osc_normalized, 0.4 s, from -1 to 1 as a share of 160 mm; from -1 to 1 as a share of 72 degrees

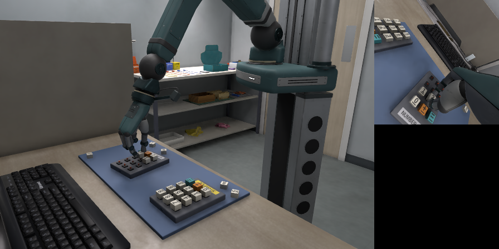R 561 263 54, -14 -19 -97, 80 56 -23, 5, tips 15 31 125, 16 59 126, 7 45 66. Camera 586 1008 365, -21 -93 -30, -98 22 0

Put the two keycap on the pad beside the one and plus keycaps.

[0.002, -0.005, -0.058, -0.003, -0.001, -0.002, 1.00, 0.000, 0.000, 0.000, 0.000, 0.000, 0.000, 0.000, 0.000, 0.000]
